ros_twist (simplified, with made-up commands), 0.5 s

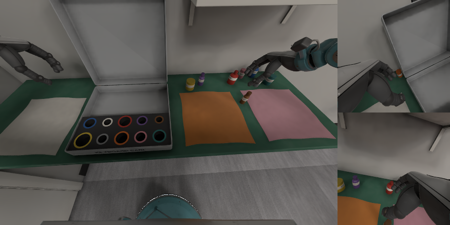R 601 -317 102, 12 43 -90, 96 -27 0, 54, tips 15 12 124, 21 81 125, 4 82 125. L 540 364 160, 4 -35 -93, -99 -11 0, 51, tips 15 -15 124, 21 -80 125, 4 -81 125. Base. Camera 235 0 374, 59 0 -81, 0 -100 0

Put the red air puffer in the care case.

right_twist: {linear: {x: 0.110, y: -0.041, z: -0.041}, angular: {x: 0.10, y: -0.03, z: -0.08}}
right_gripper: {position: 0.054}
right_thumb: {thumb_x: 0.000, thumb_y: 0.000, thumb_z: 0.000}
right_index: {index_x: 0.000, index_y: 0.000, index_z: 0.000}
right_middle: {middle_x: 0.000, middle_y: 0.000, middle_z: 0.000}
left_twist: {linear: {x: 0.059, y: 0.039, z: -0.052}, angular: {x: -0.23, y: -0.03, z: 0.08}}
left_gripper: {position: 0.054}
left_thumb: {thumb_x: 0.000, thumb_y: 0.000, thumb_z: 0.000}
left_index: {index_x: 0.000, index_y: 0.000, index_z: 0.000}
left_middle: {middle_x: 0.000, middle_y: 0.001, middle_z: 0.002}
cmd_vel: {linear: {x: 0.000, y: 0.000}, angular: {z: 0.000}}
